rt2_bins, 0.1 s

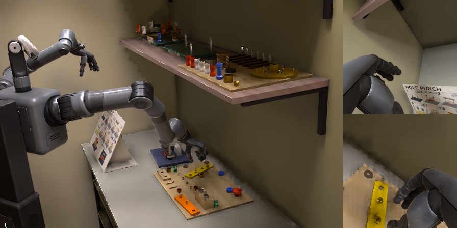R 549 -524 912, 0 0 -100, 75 -66 0, 30, tips 17 23 123, 26 70 125, 6 70 124, -13 40 66. L 555 88 1315, 0 0 -100, -100 0 0, 96, tips 17 13 122, 29 -106 123, 6 -107 125, -18 -107 121. Base. Camera -1045 -1360 1779, 81 49 -33, 49 -87 -7

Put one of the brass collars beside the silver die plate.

0 124 121 120 128 128 128 174 128 128 128 128 128 128 128 128 128 128 128 128 128 128 128 128 128 128 0 128 128 128 128 128 128 128 128 128 128 128 128 128 128 128
